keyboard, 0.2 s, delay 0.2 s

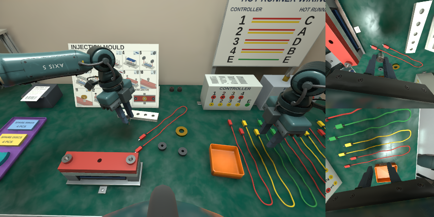R 323 387 287, 0 100 0, -1 0 -100, 40. L -123 385 371, 21 97 -10, 47 -1 88, 21. Base. Head 0 43. Camera 529, 0 68 73, 100 0 0

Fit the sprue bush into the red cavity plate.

L> a26 r5 s41 e11 x21
